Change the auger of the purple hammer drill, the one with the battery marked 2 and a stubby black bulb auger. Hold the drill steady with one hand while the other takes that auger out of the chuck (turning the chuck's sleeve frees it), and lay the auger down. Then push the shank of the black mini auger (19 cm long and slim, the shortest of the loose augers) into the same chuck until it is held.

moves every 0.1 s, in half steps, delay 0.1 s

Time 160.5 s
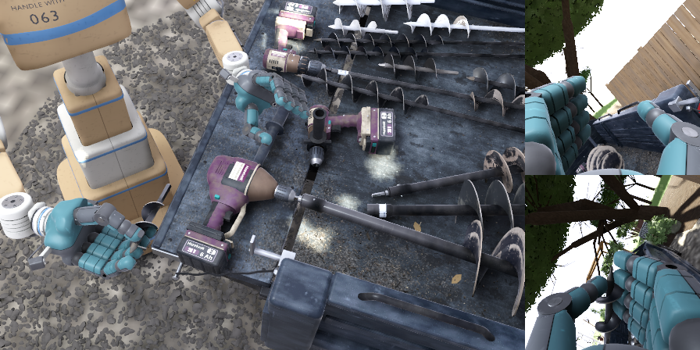C560 R442757359594482472508594467007t500480680i543512684m514512684r486512684l457512684e334790445 L516783454546471416441561447076t500553680i543451684m514451684r486451684l457451684e456819586

L536512546489472523500
L533516550489472523500
L529516552489472521500
L527518553489472521500
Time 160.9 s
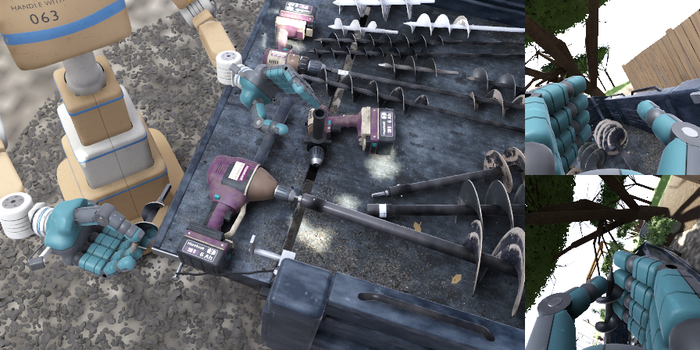C560 R442757359594482472508594467007t500480680i543512684m514512684r486512684l457512684e334790445 L524787464564474428443547432076t500553680i543451684m514451684r486451684l457451684e452821587

L525520553489472523500
L521522555487472523500
L519524555487472523500
L515524557489472521500
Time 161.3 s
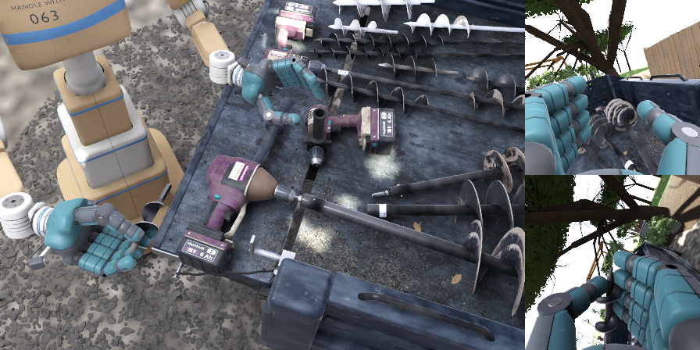C560 R442757359594482472508594467007t500480680i543512684m514512684r486512684l457512684e334790445 L531794478583483447453529416076t500553680i543451684m514451684r486451684l457451684e445824588

L509524557489472521500
L505526556487472523500
L501528554487472523500
L497528554487472521500
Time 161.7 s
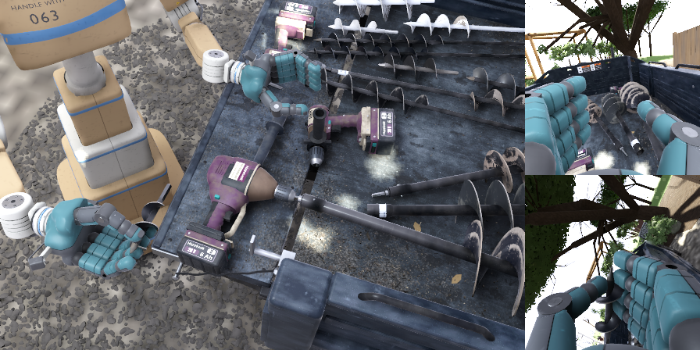C560 R442757359594482472508594467007t500480680i543512684m514512684r486512684l457512684e334790445 L533800489593493464465515407076t500553680i543451684m514451684r486451684l457451684e441825587

L493530554489472521500
L489530552489472523500
L486528547489474521500
L489514527491484514500
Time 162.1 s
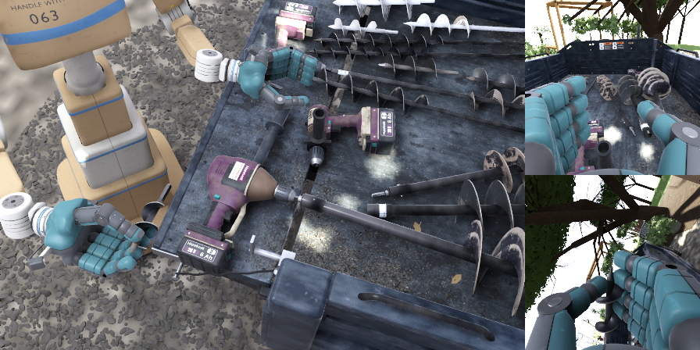C560 R442757359594482472508594467007t500480680i543512684m514512684r486512684l457512684e335790445 L532807501598507484484502401076t500553680i543451684m514451684r486451684l457451684e435827585

L493502510
L498496500500498500500
hold
hold
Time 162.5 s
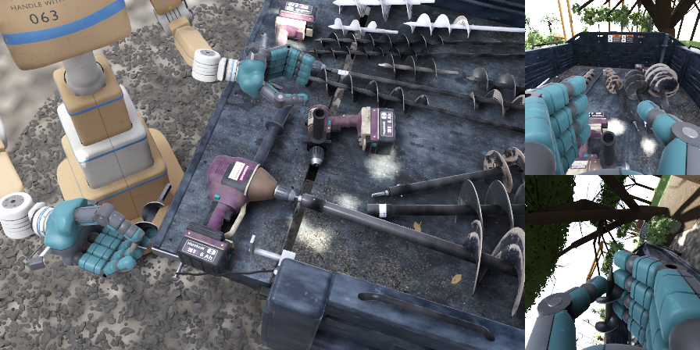C560 R442757359594482472508594467007t500480680i543512684m514512684r486512684l457512684e335790445 L532809503599511489489499401076t500553680i543451684m514451684r486451684l457451684e433827583

hold
hold
L496494502
R496496504 L496492502
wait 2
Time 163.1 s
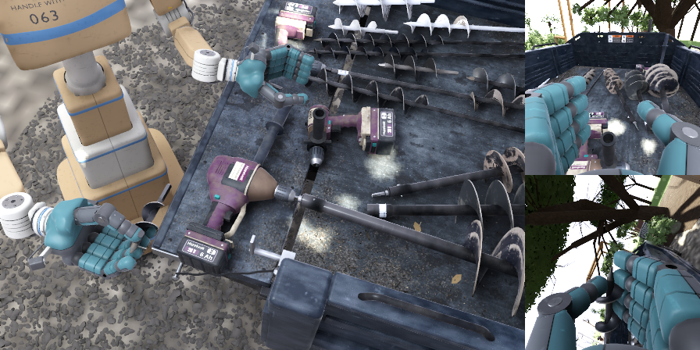C560 R442757359594482472508594467007t500480680i543512684m514512684r486512684l457512684e334790445 L531809503599511489489499401076t500553680i543451684m514451684r486451684l457451684e433827583

L498496500
hold
R496498504 L498500502
R496506504e506504496 L498508502e504510492
R496518504e506516496 L496518502e505524490
R496530502e506528496 L496530502e505536490
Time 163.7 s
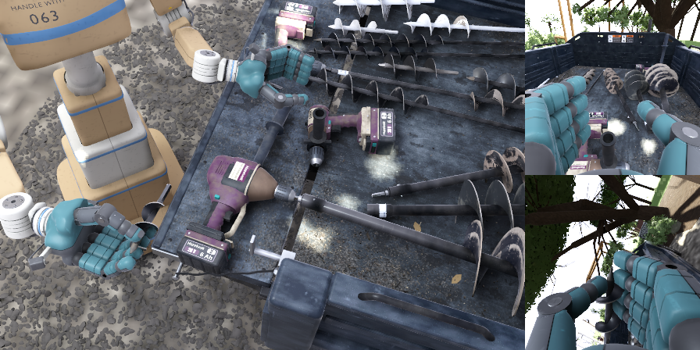C560 R442758359594482472508594467007t500480680i543512684m514512684r486512684l457512683e334792445 L532810503599511489489499401076t500553680i543451684m514451684r486451684l457451684e433830583

R496538502e506534496 L498538500e504542492
R496546502e506538498 L498548500e502544492
R496548504e506540498 L498548502e500544494
R496542504e506538498 L496542502e502542494
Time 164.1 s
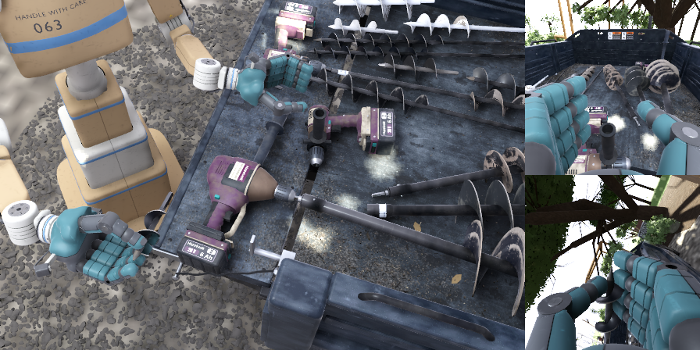C560 R442769359594482472508594467007t500480680i543512684m514512684r486512684l457512683e334802445 L532821503599511489489499401076t500553680i543451684m514451684r486451684l457451684e433839583

R496536504e506534496 L496536502e504542492
R498534504e506534496 L496536502e504542492
R498536502e506536496 L498538502e506542492
R498538502e506536496 L498540502e506542492
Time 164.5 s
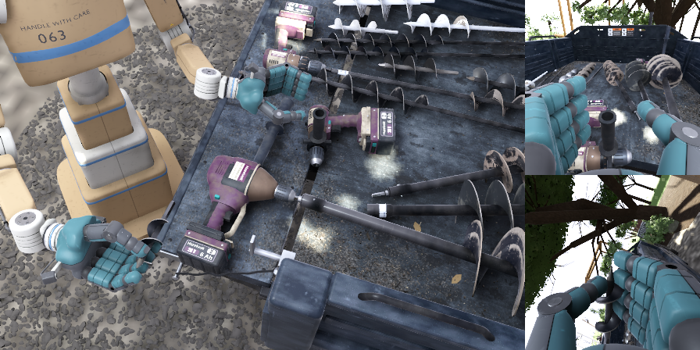C560 R442778359594482472508594467007t500480680i543512684m514512684r486512684l457512683e335812445 L531830503599511489489499401076t500553680i543451684m514451684r486451684l457451684e433848583

R496538502e506536496 L498538500e504542492
R496536504e504536496 L498538500e504542492
R496536504e504536496 L496536502e504542492
R496538502e506538496 L496538502e504542492
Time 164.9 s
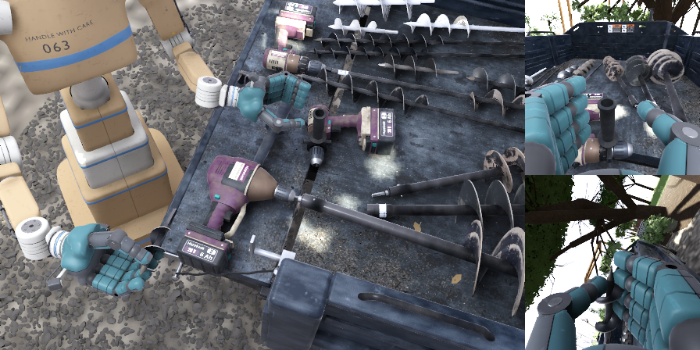C560 R442788359594482472508594467007t500480680i543512684m514512684r486512684l457512683e334821445 L532840503599511489489499401076t500553680i543451684m514451684r486451684l457451684e433857583

R496538502e506538496 L498538502e506542492
R496534504e506538496 L498538500e506542492
R498534504e506538496 L498536500e506542492
R496534502e506538494 L498536502e506542492
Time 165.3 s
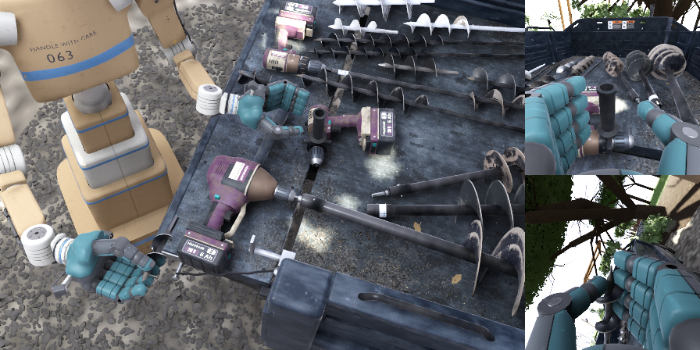C560 R442796359594482472508594467007t500480680i543512684m514512684r486512684l457512683e334828445 L531848503599511489489499401076t500553680i543451684m514451684r486451684l457451684e433864583

R496530502e504536494 L498528502e510542493
R496518502e504526494 L498518502e510534493
R498504504 Le506516492
hold
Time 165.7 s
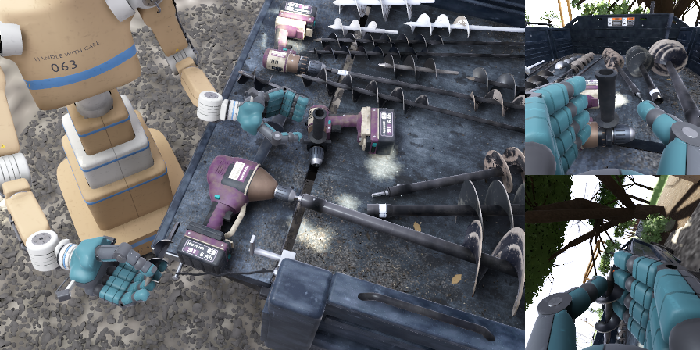C560 R442803359594482472508594467007t500480680i543512684m514512684r486512684l457512683e334838444 L532855503599511489489499401076t500553680i543451684m514451684r486451684l457451684e434873583

hold
hold
hold
L522506501502512500500
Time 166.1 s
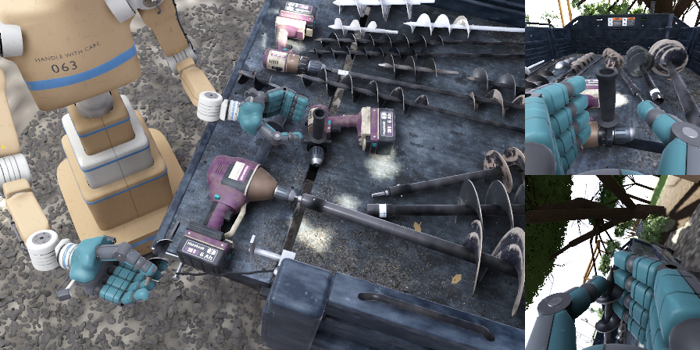C560 R442803359594482472508594467007t500480680i543512684m514512684r486512684l457512683e334837444 L531855503599511489489499401076t500553680i543451684m514451684r486451684l457451684e434873583

L546512500502522500500
L558512497502516500500
L555510491500508500500
L543504488
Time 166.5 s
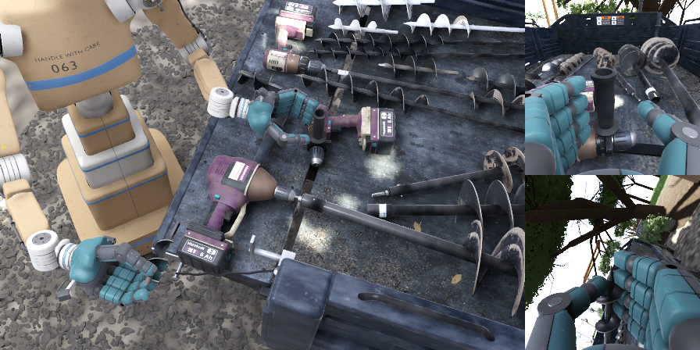C560 R442803360594482472508594467007t500480680i543512684m514512684r486512684l457512683e334837444 L542857502597511478478500402076t500553680i543451684m514451684r486451684l457451684e450867593

L532500492
L522496495
L514498499
L506498500
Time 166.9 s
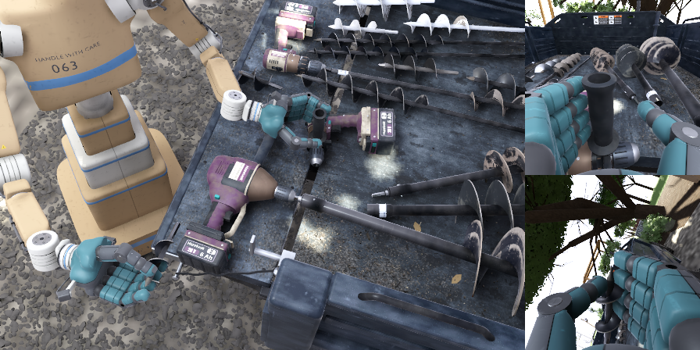C560 R442803359594482472508594467007t500480680i543512684m514512684r486512684l457512683e334837444 L549858500597511477477500403076t500553680i543451684m514451684r486451684l457451684e456865592

hold
R496496502 L498496500
hold
Lt500499500
Lt500483504i500505503m500505503r500505503l500505503
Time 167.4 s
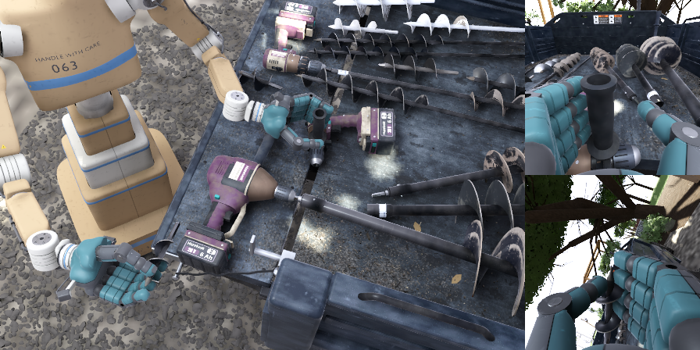C560 R442803359594482472508594467007t500480680i543512684m514512684r486512684l457512683e334837444 L549858500597511477477500403076t500553680i543451684m514451684r486451684l457451684e456864592

Lt500457506i500515509m500515509r500515509l500515509
Lt500431498i500527511m500527511r500527511l500527511
Lt500414480i500526509m500526509r500526509l500526509
Lt500429475i500522503m500522503r500522503l500522503
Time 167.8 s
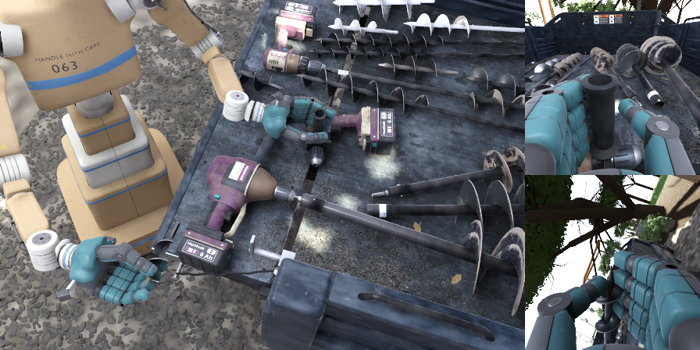C560 R442803359594482472508594467007t500480680i543512684m514512684r486512684l457512683e334837444 L550859500597511478478501403020t500512687i543467694m514467694r486467694l457467694e456864592

hold
Lt500439467i500526498m500526498r500526498l500526498
Lt500436465i500530497m500530497r500530497l500530497
L500496506500498498500t500431458i500534496m500534496r500535496l500534496
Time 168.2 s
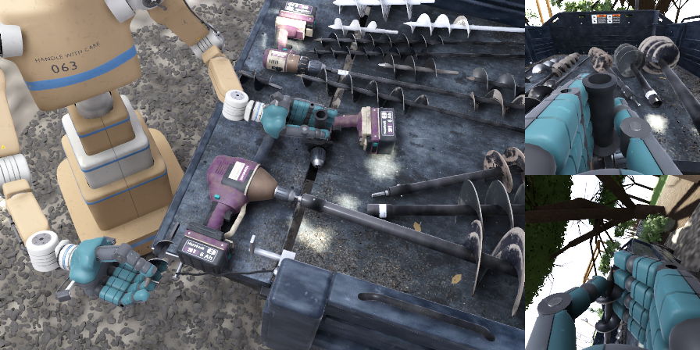C560 R442803359594482472508594467007t500480680i543512684m514512684r486512684l457512683e334837444 L549858499597511477476500403026t500510692i543458698m514458698r486457698l457458698e456864592

L500490502t500429457i500538495m500538495r500538495l500538495
L498482500502500496500t500428455i500541494m500541494r500541494l500541494
L498472498500502496500t500429456i500544493m500544493r500544493l500544493
L496464496500502498500t500427454i500544493m500544493r500544493l500544493
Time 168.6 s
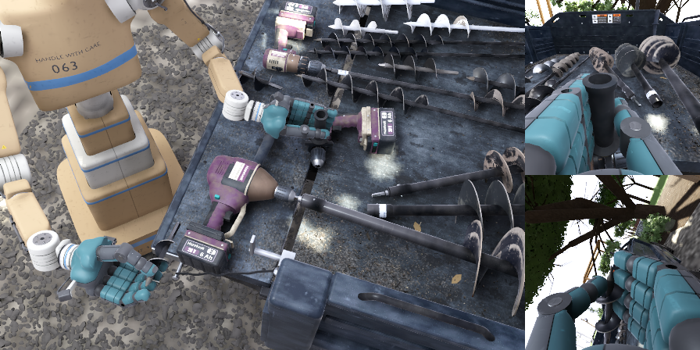C560 R443803359594482472508594467007t500480680i543512684m514512684r486512684l457512683e334838444 L549858500596512476476500403025t500510692i543459698m514459698r486459698l457459698e457864593

L494458494500500498500i500547492m500547492r500547492l500547492
L493452490500498496500t500426453i500550491m500550491r500550491l500550491
L491436483498498498500i500553490m500553490r500553490l500553490
L491420476498496500500t500425451i500559487m500559487r500559487l500558487
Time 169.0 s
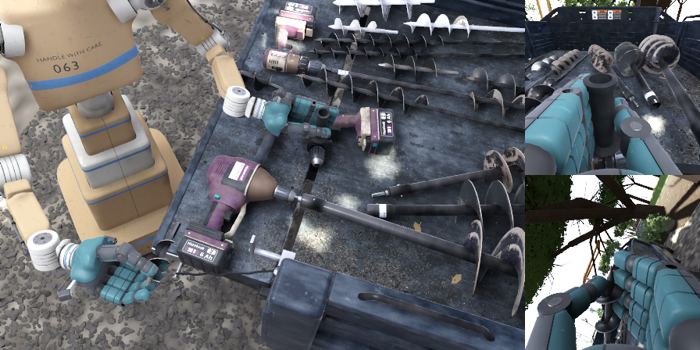C560 R442803359594482472508594467007t500480680i543512684m514512684r486512684l457512683e333838444 L549853498596517477477496403025t500511692i543460698m514459698r486459698l457460698e462862591

L494414470498496500500t500425452i500561485m500561485r500561485l500561485
L494416466500494500500t500421449i500561484m500561484r500561484l500561484
L492420466502494500500t500419449i500561482m500561482r500561482l500561482
L492422464502494498500t500417447i500561481m500562481r500562481l500561481
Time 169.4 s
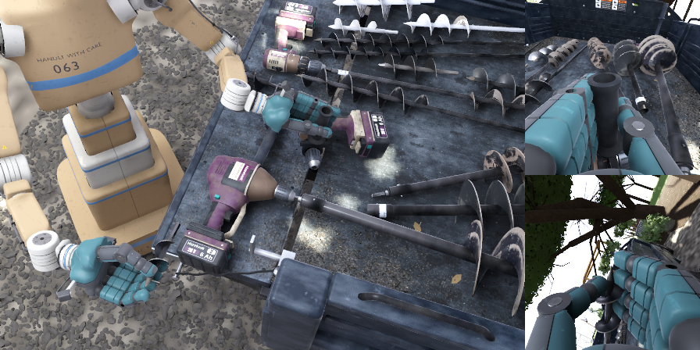C560 R442803359594482472508594467007t500480680i543512684m514512684r486512684l457512683e333838444 L548841491594528480483487402024t500516693i543467698m514467698r486467698l457467698e472857578

L492426462502494496500i500563479m500563479r500563479l500563479
L490430459502494496500t500415445i500563478m500564478r500564478l500563478
L488434459504494498500t500415446i500564477m500564477r500564477l500564477
L486440461504494498500t500413443i500562478m500562478r500562478l500562478
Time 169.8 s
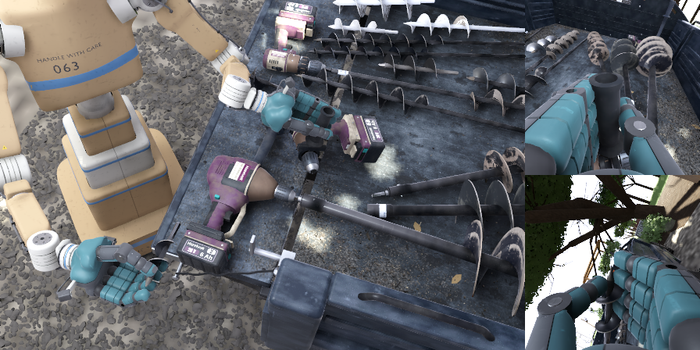C560 R442803359594482472508594467007t500480680i543512684m514512684r486512684l457512683e333838444 L547830482592536483490480403022t500519693i543471697m514471697r486471697l457471697e477853561

L489454477506496492500t500413445i500562477m500562477r500562477l500562477
Lt500412443
Lt500412444i500562477m500562477r500562476l500562476
Lt500411443i500562476m500562476
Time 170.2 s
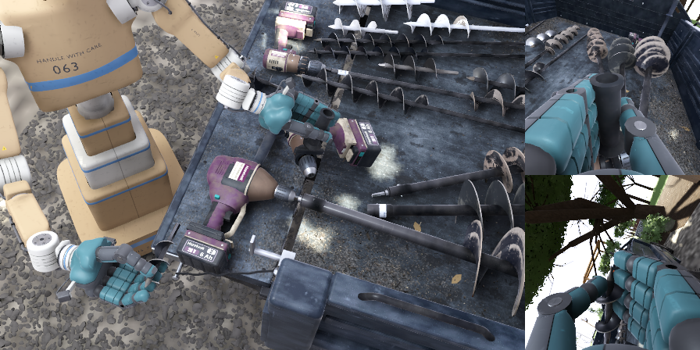C560 R442803359594482472508594467007t500480680i543512684m514512684r486512684l457512683e333838444 L546827479591537484492478403022t500520693i543472697m514472697r486472697l457472697e478852555

Lt500412444
Lt500411443
Lt500412444
Lt500411443
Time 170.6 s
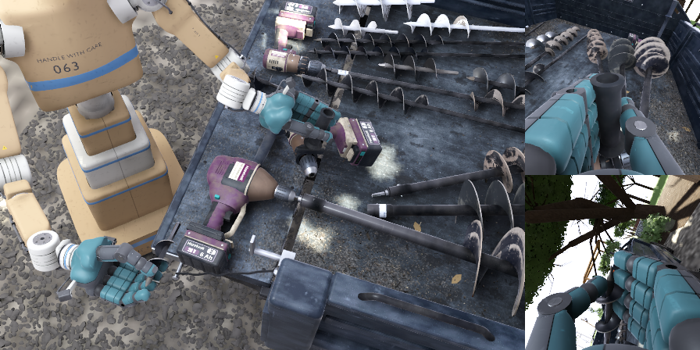C560 R442803359594482472508594467007t500480680i543512684m514512684r486512684l457512683e333838444 L546827479592537484492478403022t500521694i543473697m514473697r486473697l457473697e477852555

Lt500411444
Lt500410443
L492470492508500492500t500411444
L486448467504498496500t500411443
L475430447502498498500t500411444
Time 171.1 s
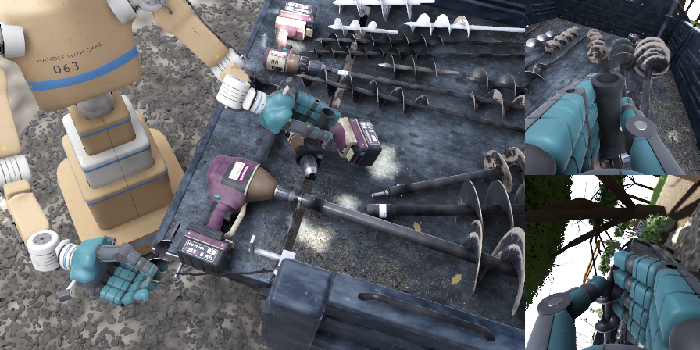C560 R442803359594482472508594467007t500480680i543512684m514512684r486512684l457512683e333838444 L546826477591538484492478403022t500521694i543473697m514473697r486473697l457473697e478850550

L465426440500500498500t500410443
L459432446500502498500t500411444
L454434452502504496500t500410443
L450436455504508492500t500411444
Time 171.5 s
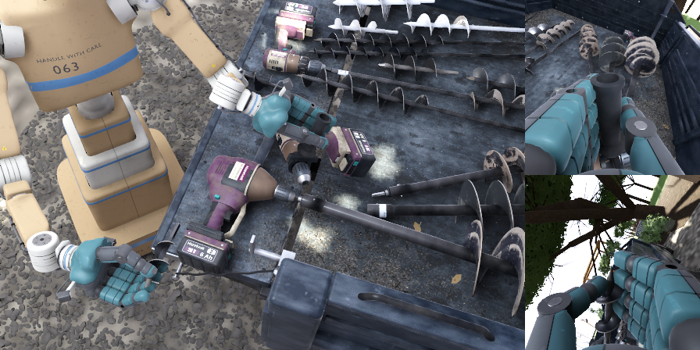C560 R442803359594482472508594467007t500480680i543512684m514512684r486512684l457512683e333838444 L539815464589542481494471404022t500521694i543473697m514473697r486473697l457473697e475845532

L444440457504512492500t500410443
L438444459504514492500t500411444
L434446460507514490500t500410443
L432448462507516490500t500411444
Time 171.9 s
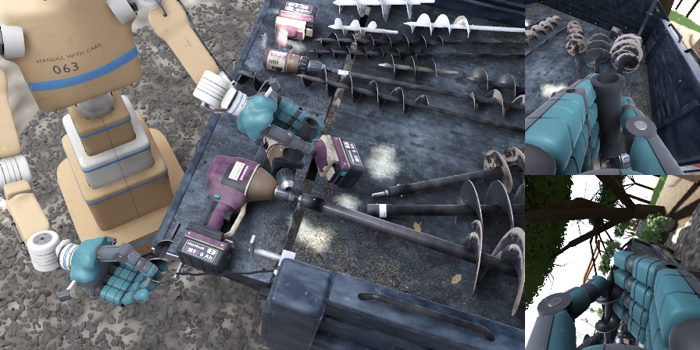C560 R442803359594482472508594467007t500480680i543512684m514512684r486512684l457512683e333838444 L527807454586542473486469406022t500521694i543473697m514473697r486473697l457473697e467844520

L432452462507516490500t500410443
L430454464507518490500t500411444
L430456464505518488500t500410443
L428458466505518490500t500411444
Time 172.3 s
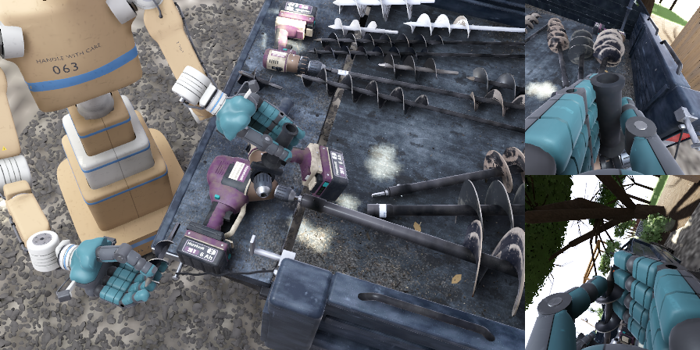C560 R442803359594482472508594467007t500480680i543512684m514512684r486512684l457512683e333838444 L513801445583542463474469408022t500521694i543473697m514473697r486473697l457473697e455843511

L426460468505520490500t500410443
L423460470504522492500t500411444
L423462470502522492500t500410443
L423464472502522494500t500411444
